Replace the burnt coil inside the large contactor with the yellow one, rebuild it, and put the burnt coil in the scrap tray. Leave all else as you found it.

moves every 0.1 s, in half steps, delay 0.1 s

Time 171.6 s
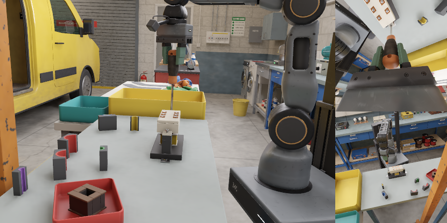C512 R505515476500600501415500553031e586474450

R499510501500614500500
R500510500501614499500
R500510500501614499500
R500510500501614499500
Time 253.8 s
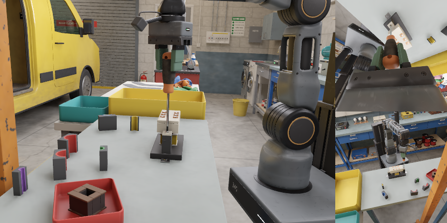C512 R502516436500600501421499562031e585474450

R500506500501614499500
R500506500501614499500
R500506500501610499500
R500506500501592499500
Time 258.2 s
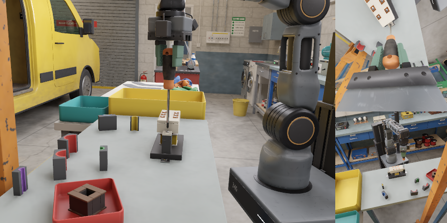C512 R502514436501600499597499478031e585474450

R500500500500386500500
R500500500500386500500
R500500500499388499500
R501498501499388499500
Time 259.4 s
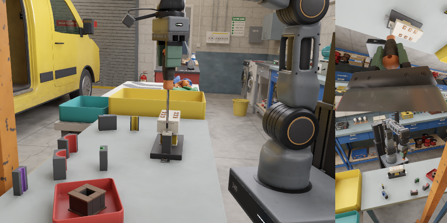C512 R502514436501600501447499585031e585474449

R487482507496474501500
R480484514490484504500
R472494520486480506500
R466504528482476510500
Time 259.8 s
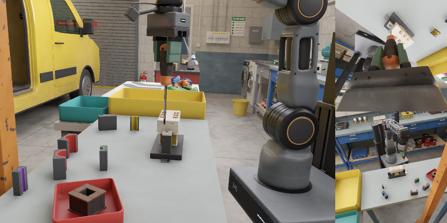C512 R499511438498600497424501565031e583474449

R462514530479474510500
R461520531479472510500
R458522531480472509500
R458524531480472509500
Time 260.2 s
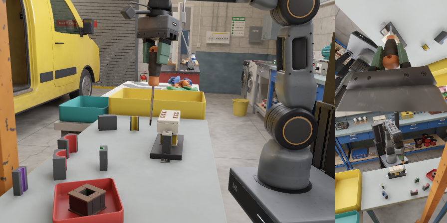C512 R492513444494598483414504550031e579474450

R455526531477472509500
R456532530477472509500
R462542530479472510500
R475558528480472511500
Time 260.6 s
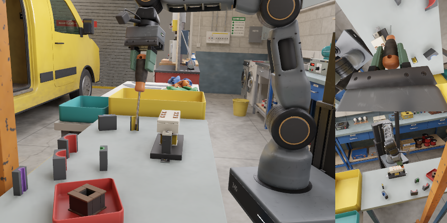C512 R483519451494594466405505531031e569476453

R486570526480474509500
R492566520484480507500
R496554516489484506500
R500540508494490503500
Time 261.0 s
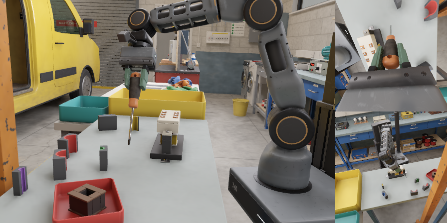C512 R479533456495588453401501512031e562478457

R500530503
R500516500500500500500
hold
hold
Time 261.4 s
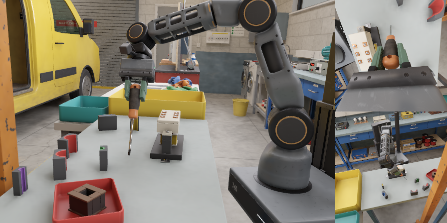C512 R479540457496587450400500508031e560479458

hold
R501506513507500499500
R503516528516500499500
R503530542527500498500
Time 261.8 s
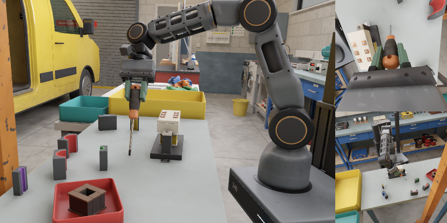C512 R479540460496588453400500508032e560479458

R502544552535500498500
R503554554537500497500
R504562555537500497500
R504568552534500497500
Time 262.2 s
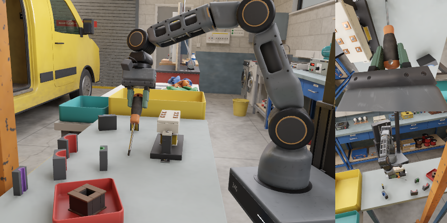C512 R480549470498596473400500508032e559479459

R503568545530500498500
R503566537524500498500
R502564527521500499500
R501556518517500500500
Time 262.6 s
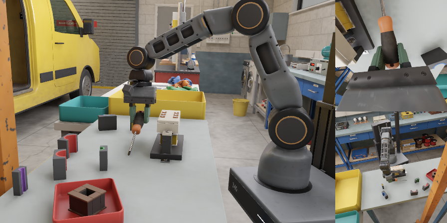C512 R481563478500600491400500508032e556481460

R501550513514500500500
R500538508
R500528506507500499500
R500516503
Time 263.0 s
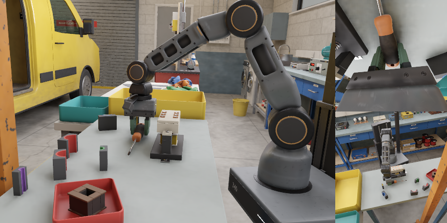C512 R481573481500600497400500508032e553483460

hold
hold
R500504500500500500524
hold
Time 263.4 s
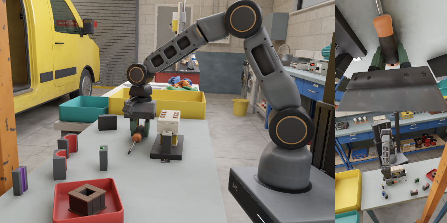C512 R481574481500600499400500508031e552483460

hold
hold
hold
hold
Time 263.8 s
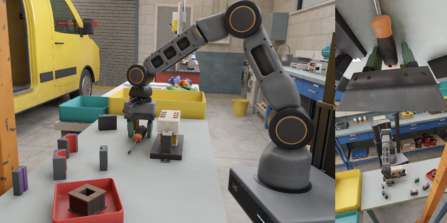C512 R481574481500600499400500508054e552483460

hold
R500490500
R500476500
R500452500
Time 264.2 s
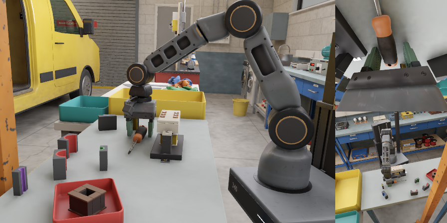C512 R481572481500600499400500508056e553483460

R500430500
R501410499
R507400499
R521398496
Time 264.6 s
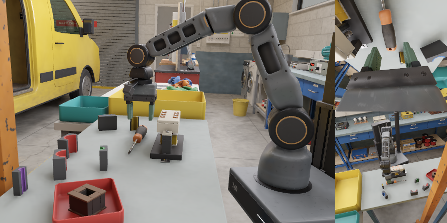C512 R481557481500600499400500508056e557480459

R538404493
R551418488
R557434486
R547458490
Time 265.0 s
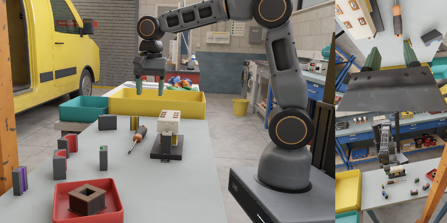C512 R490538479499600500400499508056e568476456

R530476493
R513490496
R504496499
hold
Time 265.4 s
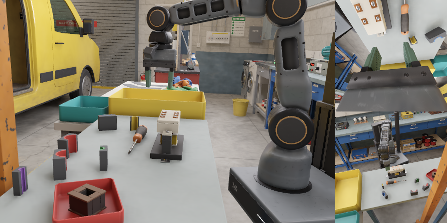C512 R495533478500600499400500508056e576475453

hold
hold
hold
hold
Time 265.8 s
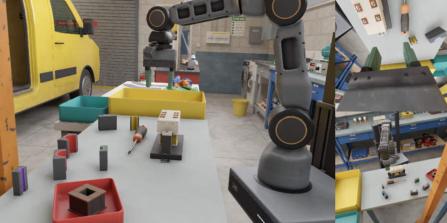C512 R495533478500600499400500508056e576475453

hold
hold
hold
hold
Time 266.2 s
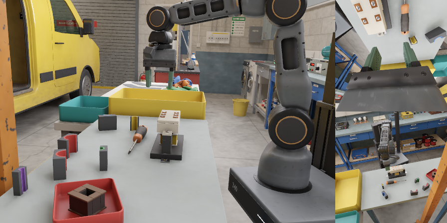C512 R495533478500600499400500508056e576475453

done
